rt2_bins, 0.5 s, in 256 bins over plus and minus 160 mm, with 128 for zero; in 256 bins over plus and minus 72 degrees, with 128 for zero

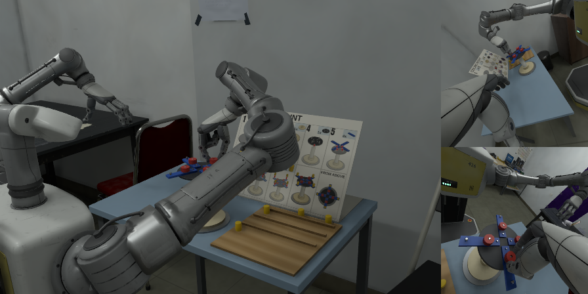R 596 17 187, 0 0 -100, -58 82 0, 7, tips 16 35 134, 16 68 135, 7 48 68, -11 46 61. L 510 448 235, 0 0 -100, -36 93 0, 104, tips 6 35 118, 25 -136 118, 7 -137 118, -12 -138 114. Base. Camera -252 -830 611, 68 66 -31, 68 -73 -5

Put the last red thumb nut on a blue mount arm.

0 127 124 128 128 128 26 255 128 128 128 128 128 128 128 128 128 128 128 128 128 128 128 128 128 128 0 128 128 128 128 128 128 128 128 128 128 128 128 128 128 128
